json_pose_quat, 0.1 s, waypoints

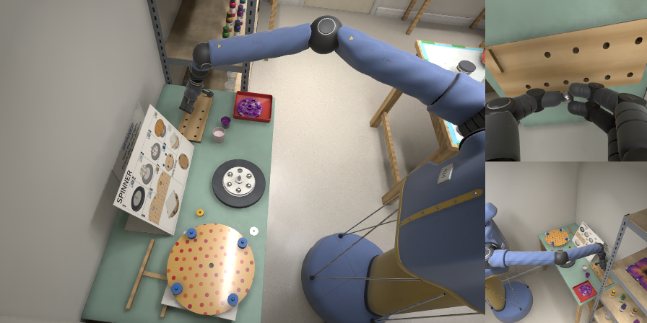R 1115 -248 74, 26 -1 -97, 0 100 -1, 8, tips 0 -18 158, 15 13 159, -15 13 160. Base. Camera 599 550 1114, 14 -50 -85, -93 -37 6
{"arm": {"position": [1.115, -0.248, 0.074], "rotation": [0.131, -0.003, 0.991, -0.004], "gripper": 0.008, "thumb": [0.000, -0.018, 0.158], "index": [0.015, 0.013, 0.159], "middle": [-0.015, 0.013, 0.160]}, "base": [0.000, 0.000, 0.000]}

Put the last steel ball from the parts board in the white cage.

{"arm": {"rotation": [0.129, -0.003, 0.992, -0.004], "gripper": 0.000, "thumb": [0.000, -0.011, 0.155], "index": [0.015, 0.007, 0.156], "middle": [-0.015, 0.003, 0.155]}, "base": [0.000, 0.000, -0.001]}
